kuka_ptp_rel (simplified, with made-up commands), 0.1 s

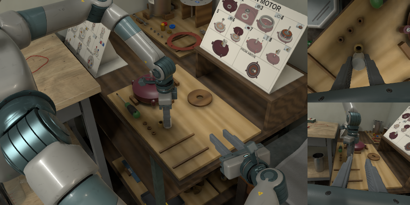R joints 23 57 -33 99 -48 55 -80, 565 -233 251, 19 95 -25, 98 -20 -1, 34. L joints 83 21 -119 92 -99 59 -139, 584 98 52, 0 0 -100, 56 83 0, 31. Torso joints 840. Base. Camera 50 -782 1055, 36 66 -66, 84 -54 -8

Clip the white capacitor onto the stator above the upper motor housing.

L: PTP_REL {A1 0.53, A2 0.09, A3 0.22, A4 0.45, A5 0.36, A6 0.41, A7 0.08}
L: GRIP(0.0)
